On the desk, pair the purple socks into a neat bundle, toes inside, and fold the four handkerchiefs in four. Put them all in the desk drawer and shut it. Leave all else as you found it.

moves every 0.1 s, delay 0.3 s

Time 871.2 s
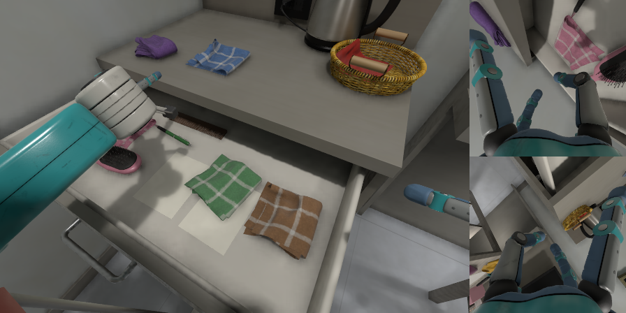C549 R561544269524562575519421559017t500485623i596500609m500515623r404500608e615513200 L441567348458546578546585474030t500522623i596500609m500478623r404500608e423545246 E531549

L511495491510515497500
L512497491509515497500
L514499491507516497500
L515499493506516497500
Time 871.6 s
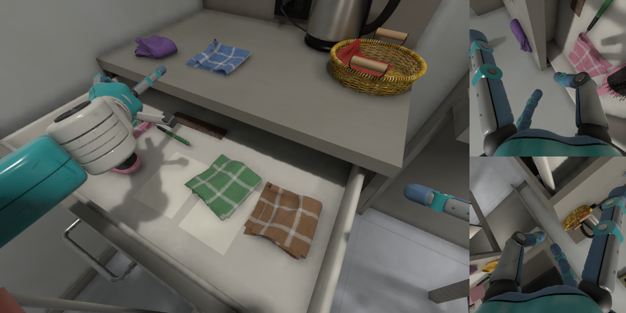C549 R561544269524561575519421559017t500485623i596500609m500515623r404500608e615513200 L446563345476532592548586482030t500522623i596500609m500478623r404500608e414542238 E531549

L516499494505516497500
L517499494504517496500
L518499495503517495500
L519499495502517494500
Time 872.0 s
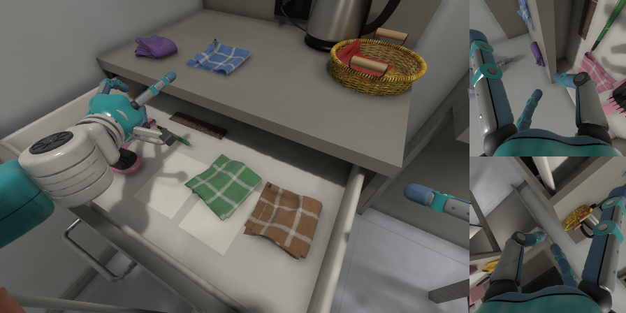C549 R561544269524561575519421559017t500485623i596500609m500515623r404500608e615513200 L452563341497523597548586481030t500522623i596500609m500478623r404500608e405539235 E531549

L519499495501517494500
L518499495500516493500
L516499496499514491500
L514499496496512489500
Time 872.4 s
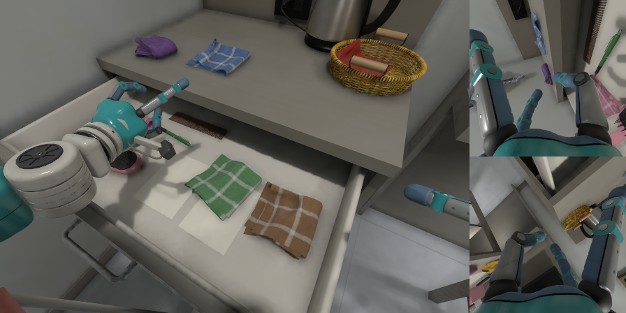C549 R561544269524561575519421559017t500485623i596500609m500515623r404500608e615513200 L460563339523517596548583474030t500522623i596500609m500478623r404500608e397536238 E531549

L512499495494511488500
L511499495493511488500
L510499494493511488500
L510499493491511488500
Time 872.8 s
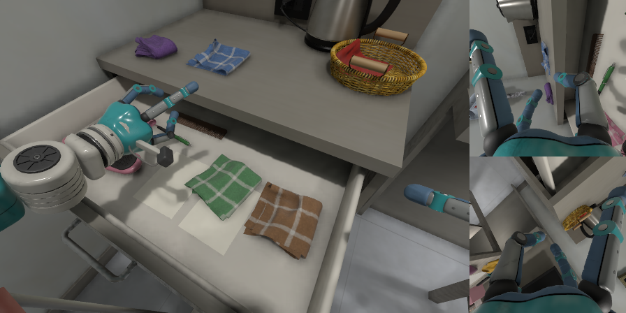C549 R561544269524561575519421559017t500485623i596500609m500515623r404500608e615513200 L469563336548514586552575459030t500522623i596500609m500478623r404500608e393535242 E531549

L509500493490510489500
L509500493490511491500
L510501492489512493500
L510503490489513498500
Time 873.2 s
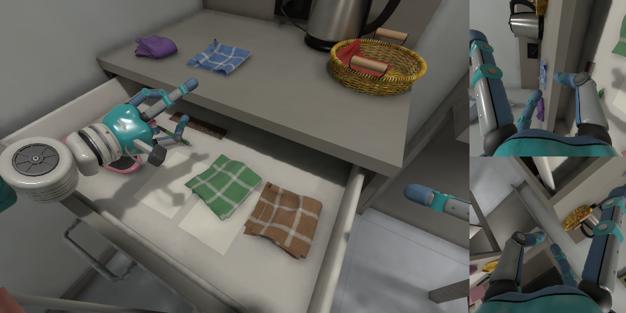C549 R561544269524561575519421559017t500485623i596500609m500515623r404500608e615513200 L474563334563513577555562445030t500522623i596500609m500478623r404500608e386531250 E531549

L510504489490513502500
L511503489489513504500e503503496
L512503488488513505500e516517474
L510504488488511506500
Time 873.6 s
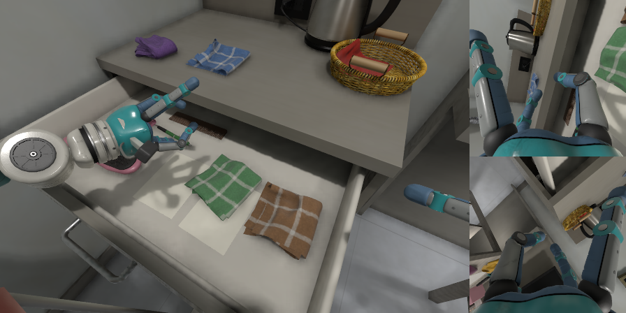C549 R561544269524562575519421559017t500485623i596500609m500515623r404500608e615513200 L479564329578518560548544424030t500522623i596500609m500478623r404500608e379525264 E531549

L510505489488510508500
L510506490487508510500
L510505490487505511500
L510505491487503511500
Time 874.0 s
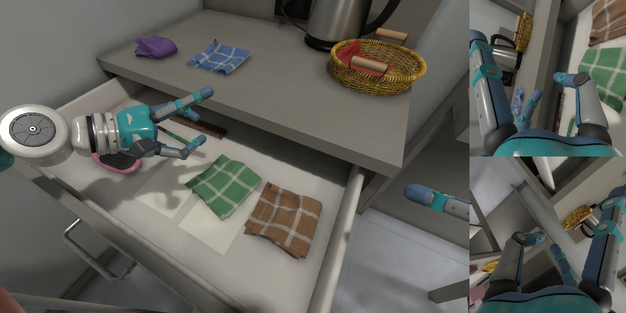C549 R561544269524561575519421559017t500485623i596500609m500515623r404500608e615513200 L484567324585533540530533410030t500522623i596500609m500478623r404500608e384530258 E531549

L510506492486502511500
L510506493486500512500
L509505493487497512500
L509504493488495512500
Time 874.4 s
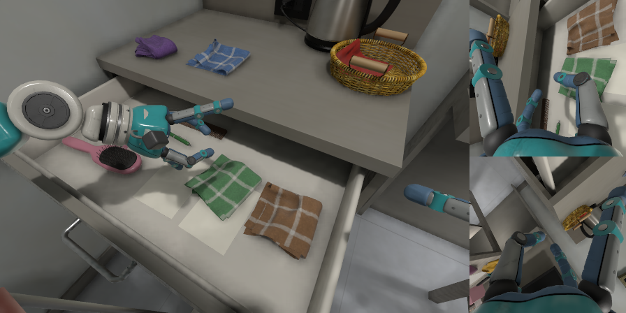C549 R561544269524561575519421559017t500485623i596500609m500515623r404500608e615513200 L487570319582550526518520404030t500522623i596500609m500478623r404500608e391534258 E531549

L509505494489494512500
L508505495489493511500
L508505495489491511500
L507505495490490511500
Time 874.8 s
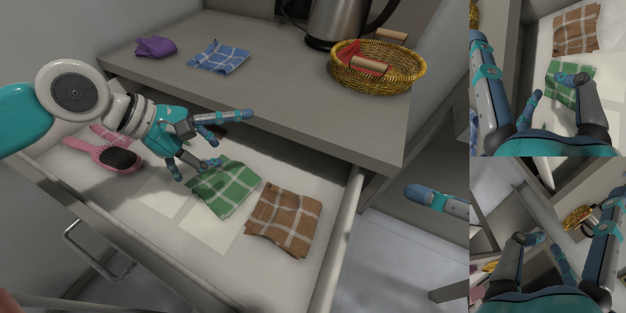C549 R561544269524561575519421559017t500485623i596500609m500515623r404500608e615513200 L492573316569571515520502402030t500522623i596500609m500478623r404500608e399539261 E531549

L507504496491490511500
L507505496492490511500
L506505496492489512500
L506505497492488511500
